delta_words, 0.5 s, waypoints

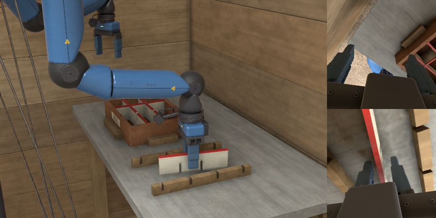R 65 566 1134, 0 100 0, 22 0 -98, 34. L -223 384 1723, 0 100 0, 79 0 -62, 94. Base. Camera 601, -1 34 94, 100 2 0

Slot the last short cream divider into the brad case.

R down 7 ccw 1 close 34 L right 0 B500500500
